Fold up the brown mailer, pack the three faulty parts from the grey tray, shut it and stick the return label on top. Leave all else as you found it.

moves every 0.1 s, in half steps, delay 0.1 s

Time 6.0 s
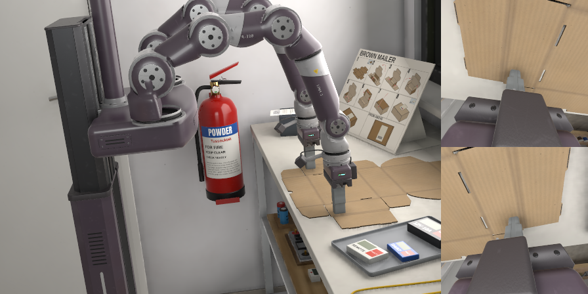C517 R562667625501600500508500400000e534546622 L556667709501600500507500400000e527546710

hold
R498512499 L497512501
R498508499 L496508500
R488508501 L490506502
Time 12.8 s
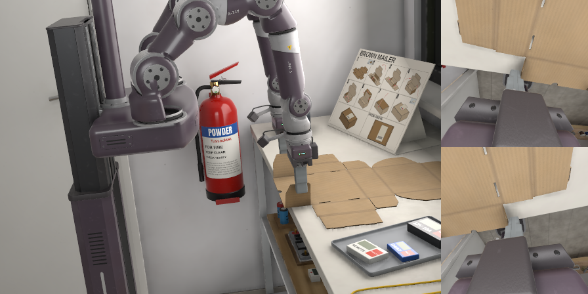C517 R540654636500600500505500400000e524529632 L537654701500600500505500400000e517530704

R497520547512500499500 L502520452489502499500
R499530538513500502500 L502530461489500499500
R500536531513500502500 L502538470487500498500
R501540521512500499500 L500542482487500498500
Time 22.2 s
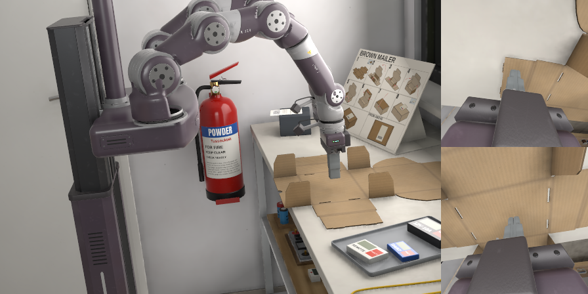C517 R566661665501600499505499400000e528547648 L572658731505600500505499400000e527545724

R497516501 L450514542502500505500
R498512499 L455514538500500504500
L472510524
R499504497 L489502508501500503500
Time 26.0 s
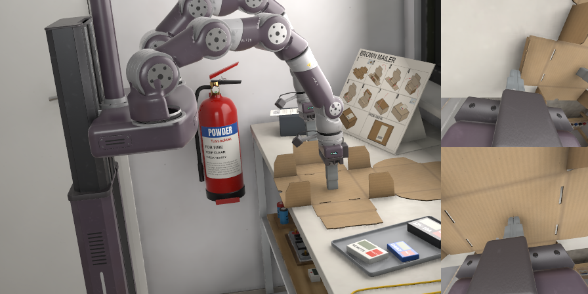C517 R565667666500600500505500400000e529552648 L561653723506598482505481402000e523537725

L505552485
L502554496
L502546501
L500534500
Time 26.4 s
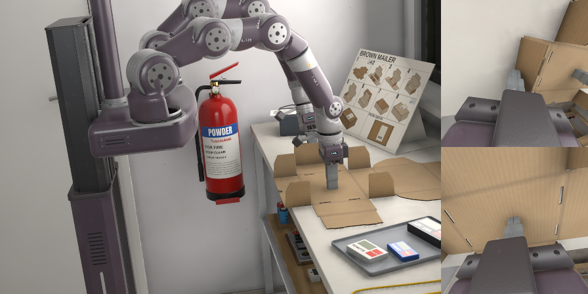C517 R565667666500600500505500400000e529552648 L561662720509596473505472404000e524545728

L501524498
L500518491
L500512487
L501502485
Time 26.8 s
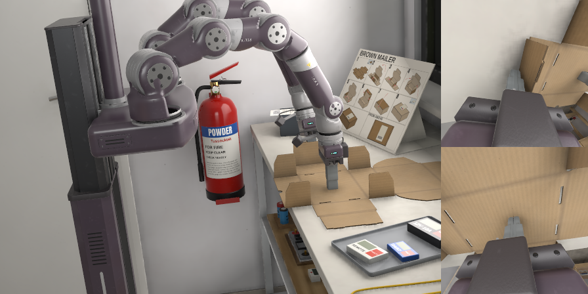C517 R565667666500600500505500400000e529553648 L561666721509596473505473404000e524549729

L500490487499500502500
L500480487497500501500
L500470482496500500500
L500466478491500500500
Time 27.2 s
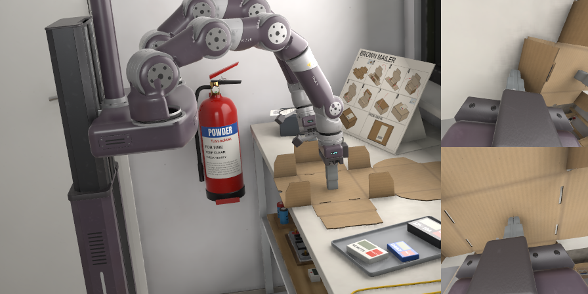C517 R565667666500600500505500400000e529552648 L562663720510596473505472404000e524547728

L501464471487500498500
L502466465486500497500
L501468458486500497500
L502476452486498497500
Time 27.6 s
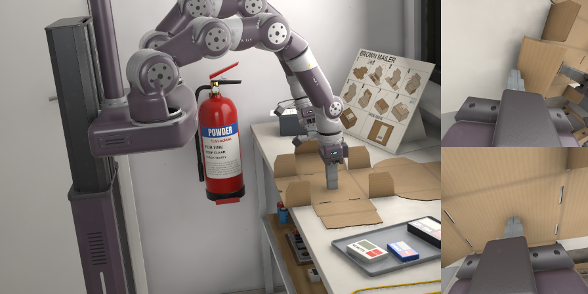C517 R565667666500600500505500400000e529553648 L562655715512593466504465406000e522542727

L502482447487498498500
L502492445
L501502443
L502512450
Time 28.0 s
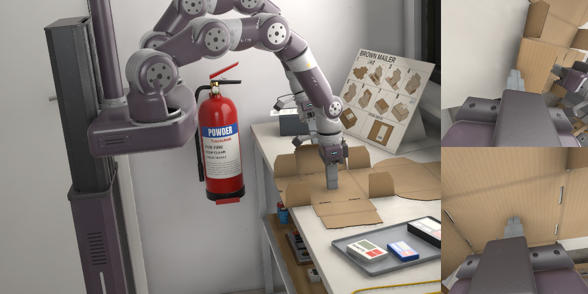C517 R565667666501600500505500400000e529553648 L562649707514591461504460409000e520537724

L501522467
L498534508503500504500
L498544550509502504500
L496546576523502507500
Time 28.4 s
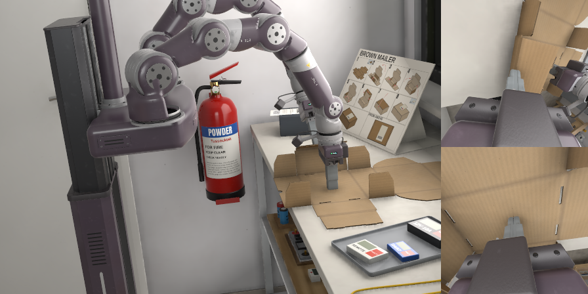C517 R565667666501600500505500400000e529553648 L562648706512591461505460408000e520536722

L494538580531502509500
L497518552524500505500
hold
hold
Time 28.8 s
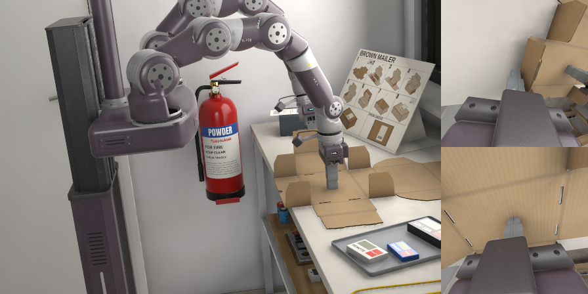C517 R565667666500600500505500400000e529552648 L561654719508597475505475403000e522539726

hold
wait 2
L502502501
L504502502
hold
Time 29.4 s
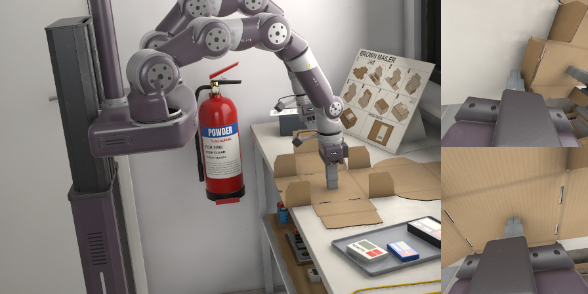C517 R565667666500600500505500400000e529552648 L561654719508597476505476403000e522539726

hold
hold
R497504496 L500450509501508498500
R498484490 L500402513500520496500
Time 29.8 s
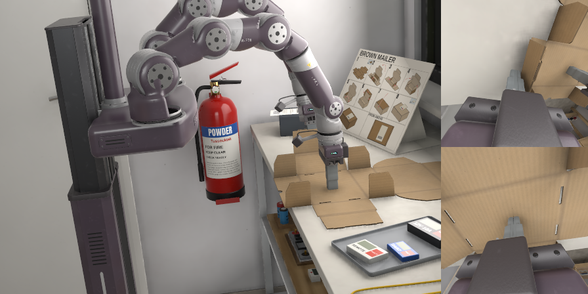C517 R565667666500600500505500400000e529552648 L561654720508597476504476403000e522539726

R499464466 L498386490501542489500
R500450437 L494398457503562486500
R500452420 L499426421503570484500
R501460416 L503456399502572483513
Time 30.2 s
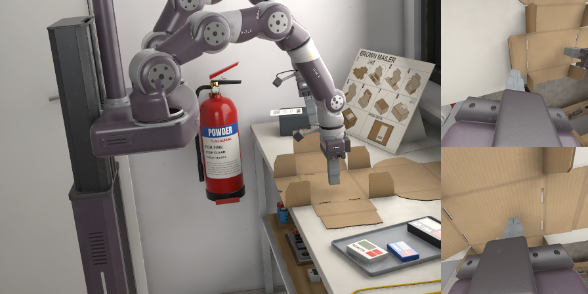C517 R565660657500600500505500400000e529545644 L562632716508596474471478407000e515523724

R505470413 L506488389502572483500
R503480412 L506508389502572483537
R502488410 L504518388501572485500
R501492407 L504520388500572482540
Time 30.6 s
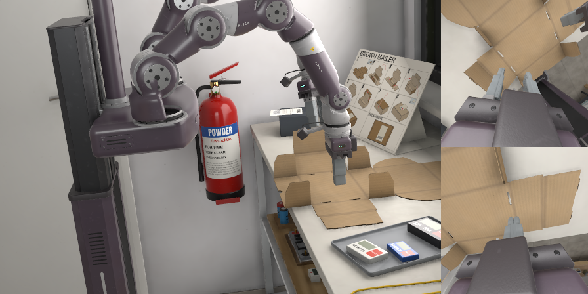C517 R566654639500600501505501400000e529538632 L563631693505596473426485434050e514522712

R501496407 L503530390500572482538
R502498410 L503542394500570482514
R502500410 L504566411501560485500
R502500410 L504590428500546487500
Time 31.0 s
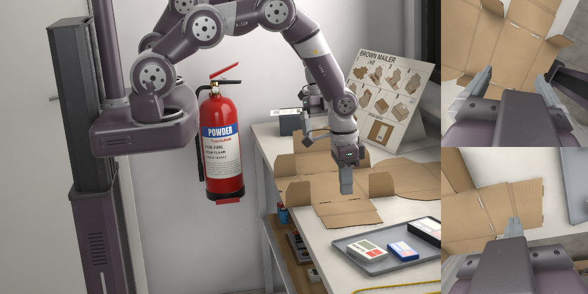C517 R567653620500600501505501400000e530536620 L564638671502596471402496478094e517529699

R502504410 L502612447499526493500
R502512414 L501616462497510496500
R501536434 L501588480
R501552458 L498550495
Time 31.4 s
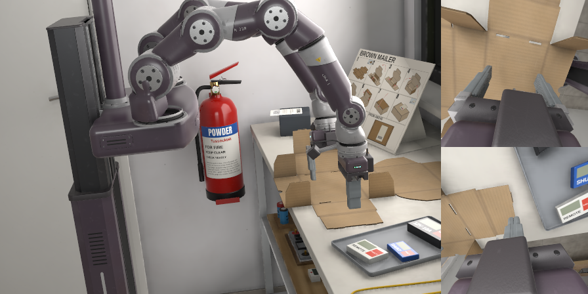C517 R568656602500600501505501400000e530538607 L565661661501596471400499495094e523548691

R499538479 L499528502
R498514495 L499518502
L496510503
hold
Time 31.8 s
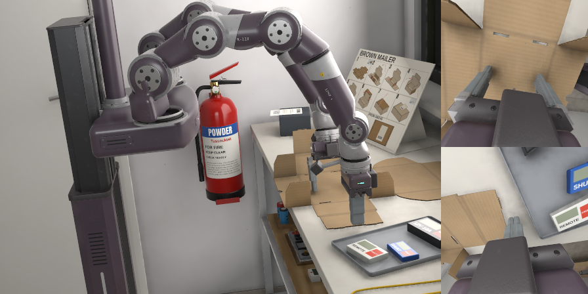C517 R568662598500600500505500400000e532545603 L565666661501596470400500495094e524555690

hold
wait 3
R498496504
hold
hold
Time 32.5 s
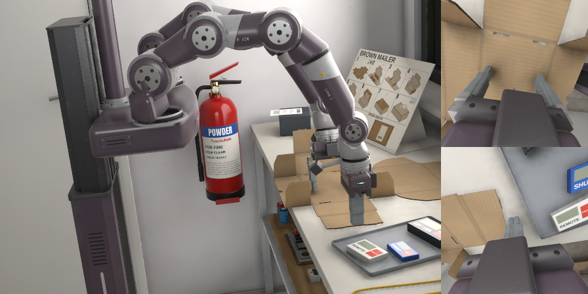C517 R568662598500600500505500400000e532545604 L565666661501595470400500495094e524555690

hold
R499514502 L497512501
R499530502 L497520501
R498530504
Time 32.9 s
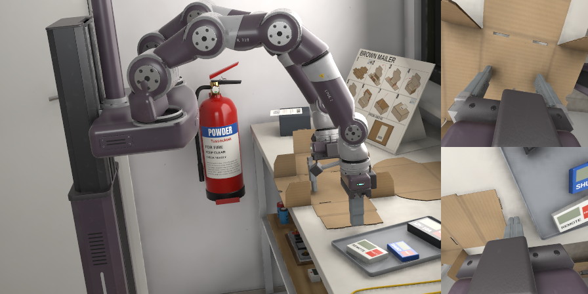C517 R568664598500600500505500400000e532546604 L565666661501595470400500495094e524555690

R500518504
R501506512
R500500518
R500500522
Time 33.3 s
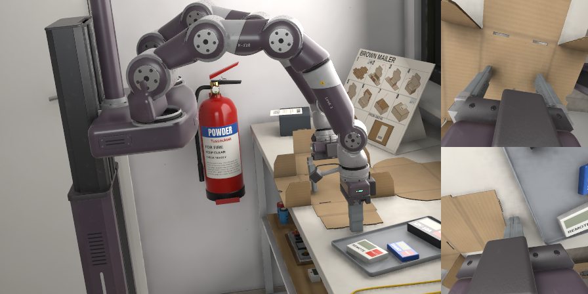C517 R568667600500600500505500400000e533550604 L565666661501596471400499495094e524556690

R499500520
R501500512 L497520501
hold
hold
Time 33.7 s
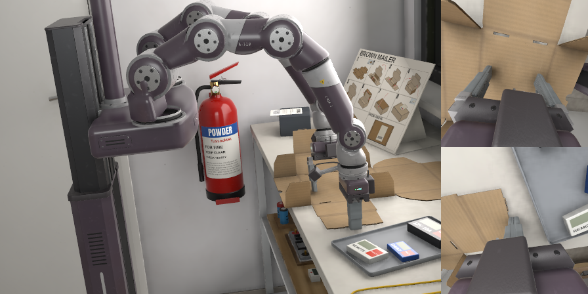C517 R568667602500600500505500400000e533550606 L565666661501596471400499495094e524556690

R500498509 L497522501
R500496509
R500490509 L496524503
R499484511
R500476513
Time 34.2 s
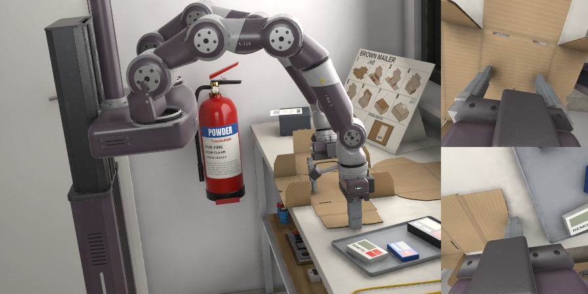C517 R568667602500600499505499400000e533549606 L565666661501596471400499495094e524556691

R499470515
R499464520
R499464524
R498466530
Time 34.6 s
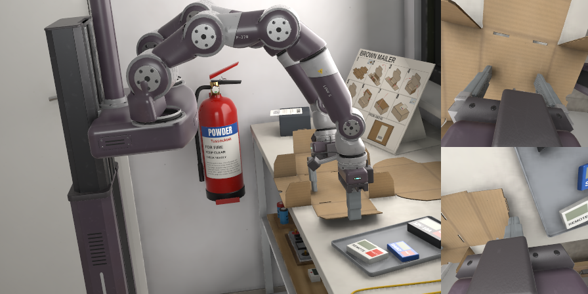C517 R568661604501600499505499400000e532543608 L565666661501596471400499495094e524556691

R498468537504500500500
R497474543513500500500
R498484548524500496500
R496500558538502494500
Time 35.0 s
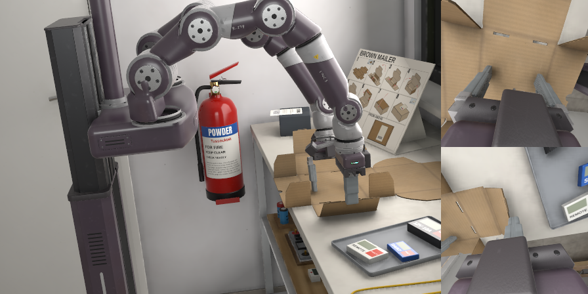C517 R567653609501600502505502400000e530537611 L565666661501596470400499495094e524556691

R498512559545502491500
R501534538532502494500
R504552515
R503554504
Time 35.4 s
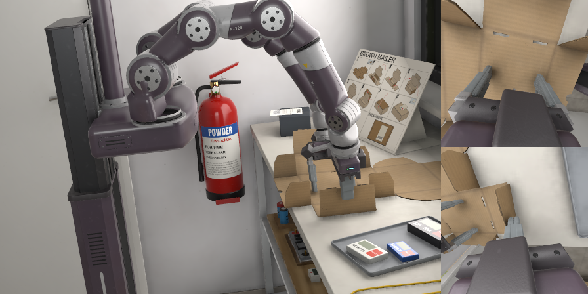C517 R567656619505596526505526404000e530540608 L565666661501595470400499495094e524556691

R501546503501500498500
R499534502
R498524504
R498518508
